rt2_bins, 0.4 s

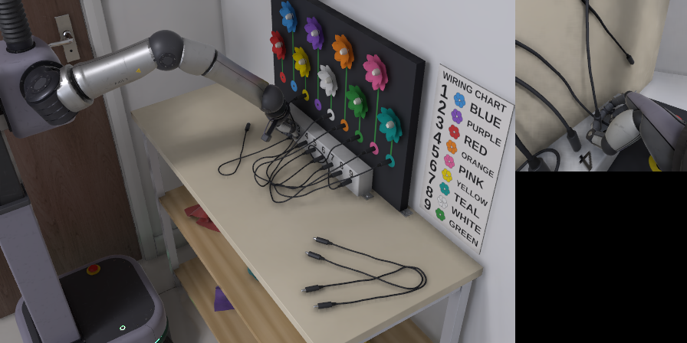R 643 -281 31, 60 -30 -74, -1 93 -38, 2, tips 18 28 90, 16 48 92, 6 38 52, -9 36 47. Base. Camera -101 -1474 1013, 36 70 -62, 87 -50 -6

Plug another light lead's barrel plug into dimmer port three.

0 124 130 126 128 128 128 255 128 128 128 128 128 128 128 128 128 128 128 128 128 128 128
